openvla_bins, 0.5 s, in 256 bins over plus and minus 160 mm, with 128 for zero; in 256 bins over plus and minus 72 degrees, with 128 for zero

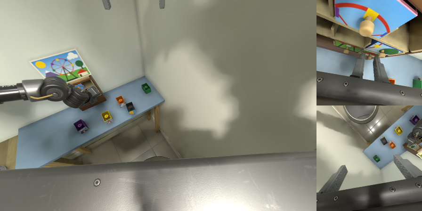R -52 -229 231, 0 55 84, -100 5 -3, 110. L -404 -64 685, -14 -14 98, 79 -61 3, 20. Base. Camera 637, 0 -55 -84

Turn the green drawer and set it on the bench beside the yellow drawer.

128 128 128 128 128 128 255 161 139 122 124 135 141 73 128 128 128
